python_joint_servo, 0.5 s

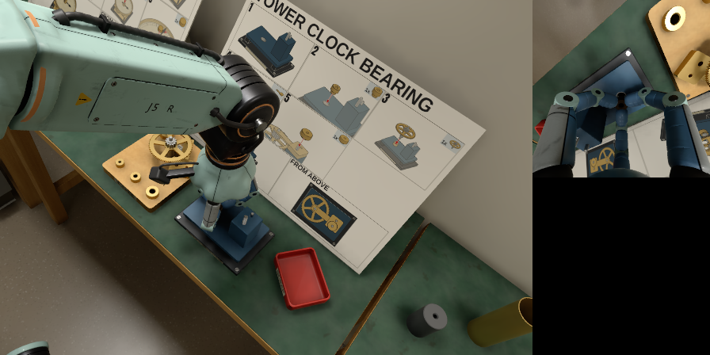R joints -10 26 83 -2 59 -39, 529 94 41, 0 1 -100, 64 77 0, 12, tips 0 -14 132, 13 7 132, -11 7 132. Torso joints 167. Base. Camera 361 -188 612, 39 44 -81, 88 -43 19
arm.servo_j([-0.173, 0.462, 1.456, -0.033, 1.032, -0.689])
arm.gripper.move(0.012)
arm.move_thumb(0.000, -0.014, 0.132)
arm.move_index(0.013, 0.007, 0.132)
arm.move_middle(-0.011, 0.007, 0.132)
torso.move(0.167)
base.move(0.000, 0.000, 0.000)

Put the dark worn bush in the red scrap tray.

arm.servo_j([-0.142, 0.423, 1.350, -0.023, 1.178, -0.728])
arm.gripper.move(0.000)
arm.move_thumb(0.000, -0.003, 0.125)
arm.move_index(-0.004, -0.002, 0.119)
arm.move_middle(0.003, -0.002, 0.120)
